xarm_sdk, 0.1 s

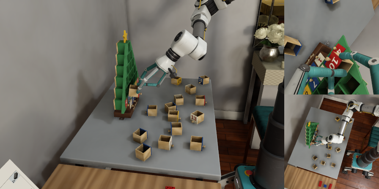R 656 3 157, 65 3 -76, 76 4 65, 45, tips 0 30 179, 25 12 202, -26 13 201. Camera 515 976 653, 12 -88 -47, -99 -12 -5
arm.set_servo_cartesian([656.3, 2.9, 157.1, 139.4, 0.6, 92.9])
arm.set_gripper_position(216)
arm.move_thumb(0.0, 29.7, 179.4)
arm.move_index(24.5, 12.0, 201.6)
arm.move_middle(-25.7, 13.3, 201.3)

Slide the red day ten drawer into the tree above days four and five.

arm.set_servo_cartesian([659.8, 0.5, 153.1, 139.1, -0.1, 92.4])
arm.set_gripper_position(145)
arm.move_thumb(0.0, 29.4, 179.6)
arm.move_index(16.7, 10.0, 199.8)
arm.move_middle(-17.8, 11.8, 200.0)
